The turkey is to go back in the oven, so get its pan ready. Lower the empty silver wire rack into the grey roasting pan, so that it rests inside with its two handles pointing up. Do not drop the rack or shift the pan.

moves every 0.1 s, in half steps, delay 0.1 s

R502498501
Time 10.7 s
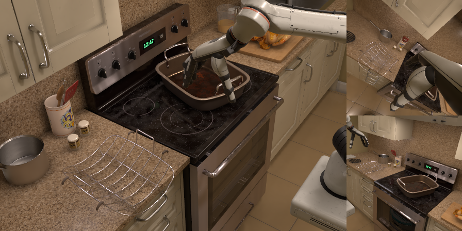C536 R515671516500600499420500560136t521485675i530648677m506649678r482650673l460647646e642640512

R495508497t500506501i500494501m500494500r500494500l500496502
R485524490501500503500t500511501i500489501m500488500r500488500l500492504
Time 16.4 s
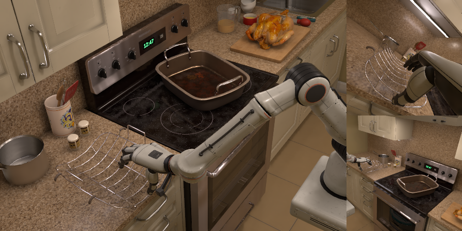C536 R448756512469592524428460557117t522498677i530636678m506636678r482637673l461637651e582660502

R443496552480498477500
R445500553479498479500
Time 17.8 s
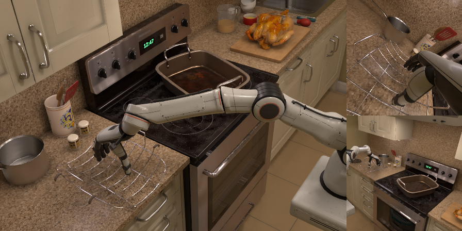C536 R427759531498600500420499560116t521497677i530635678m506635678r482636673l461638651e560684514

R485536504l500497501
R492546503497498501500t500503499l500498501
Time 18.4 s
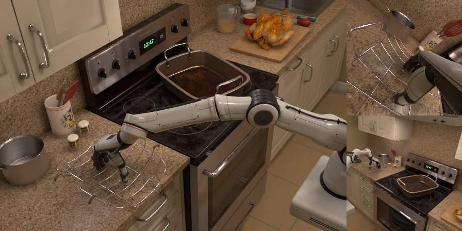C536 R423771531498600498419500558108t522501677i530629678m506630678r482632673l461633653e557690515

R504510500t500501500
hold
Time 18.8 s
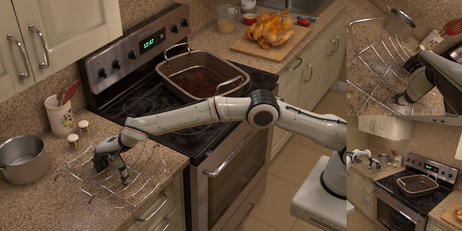C536 R423773531498600499419499558107t521502677i530630678m505630678r482632673l461633653e557690515

Ri500494500r500495500l500496502
Ri500494500m500495500r500495500
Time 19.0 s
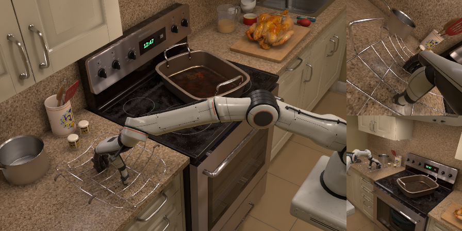C536 R423773531498600499419499558105t521502677i530627678m505629677r482629673l461630654e557690515

Rt500505500i500494500m500495500r500495500l500494501
Ri500494500m500495500r500495500l500492501
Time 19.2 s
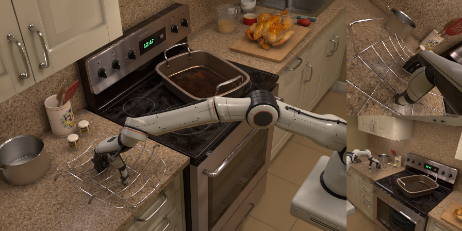C536 R423773531498600498419499558099t521504677i530623678m505626677r482626673l461627655e557690515

Rt500505500i500494500m500495500r500495500l500493501
Rt500505500i500499500m500495500r500495500l500495500
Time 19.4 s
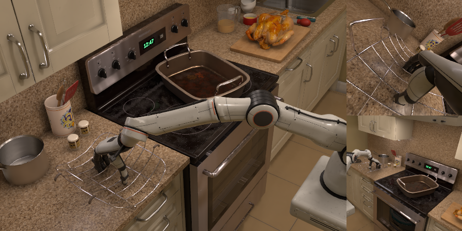C536 R423773531498600498419499558095t521506677i530621678m505623677r482622673l461623655e557691515

R504504500500500500500t500506500m500495500r500495500l500494500
Rt500501500m500495500r500495500
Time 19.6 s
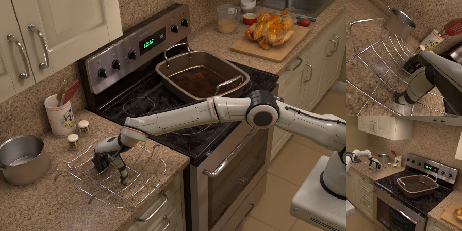C536 R423773531498600499419499558093t521507676i530621678m505621677r482620673l461621655e557691515

Rm500500501r500495500l500494500
Rt500509500i500495500m500499500r500499500l501500500
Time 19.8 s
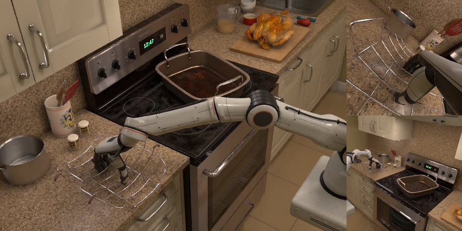C536 R423773532498600499419499558093t521506676i530621678m505619678r482617673l461617655e557691515

Rt501519500i500491500m500497500r500499500
Rt501527499i500488500m500495499r500498500
Rt501525499m500494499
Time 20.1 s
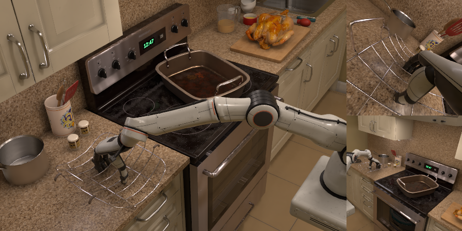C536 R423773531498600499419499558089t521509677i530620678m505619678r482618673l461619655e557691515

R504500500t501525498i500486499m500492499l500498500
R504492500
R504478500
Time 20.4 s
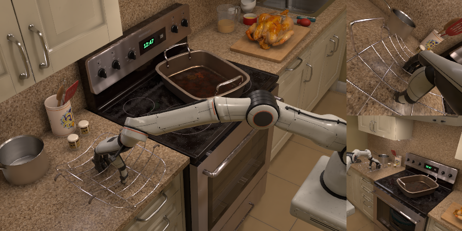C536 R424773531498600499419499558089t522510676i530620678m505619678r482618673l461618655e557690515

R507460499
R512440499
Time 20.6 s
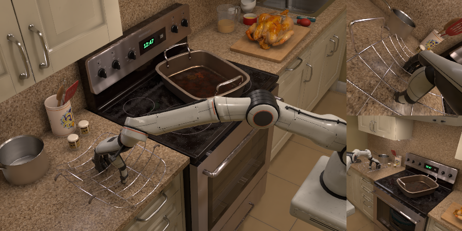C536 R424772531498600499419499558089t522509676i530620678m505619678r482618673l461617655e558689514

R518426500
R521432499
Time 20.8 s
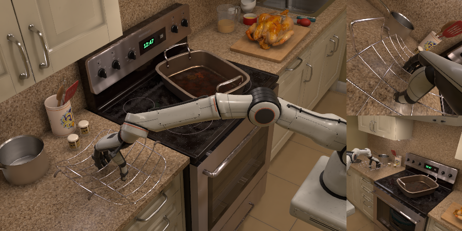C536 R425765531498600499419499558089t522509676i530620678m505619678r482618673l461617655e560685514

R519446498
R514466498
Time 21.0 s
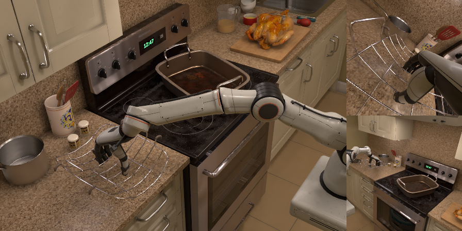C536 R427758531497600499419499558089t522509676i530620678m505619678r482618673l461617655e562681514

hold
R504490500
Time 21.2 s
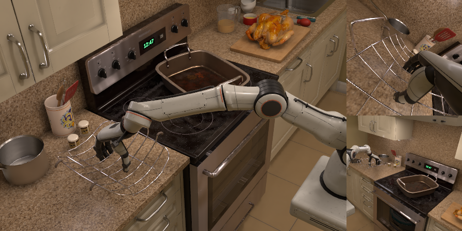C536 R428756531498600499419499558089t522509676i530620678m505619678r482618673l461617655e563680514

hold
hold
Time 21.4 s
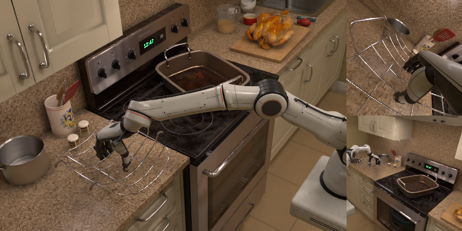C536 R428756531498600499419499558089t522509676i530620678m505619678r482618673l461617655e563680514

hold
Rt499525499r500496499
hold
R504492500
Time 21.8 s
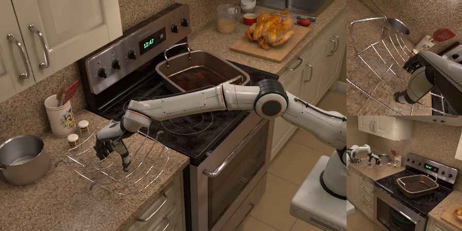C536 R428756531498600499419499558089t521509677i530620678m505619678r482618672l461617655e563680514

hold
hold
hold
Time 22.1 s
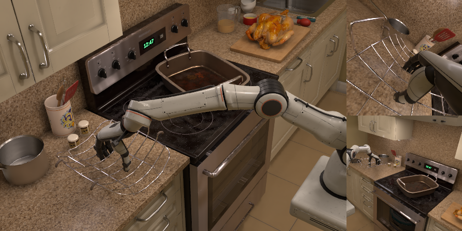C536 R428756531498600499419499558089t521509677i530620678m505619678r482618672l461617655e563680514

R507474504
R513454506
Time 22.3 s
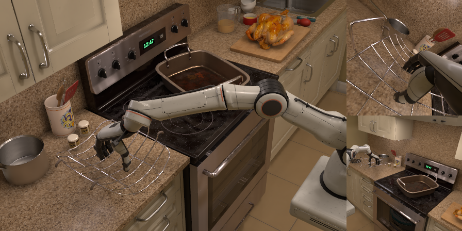C536 R428754531498600499419499558089t521509677i530620678m505619678r482618672l461617655e563680514

R526434515
R541432526500502500500
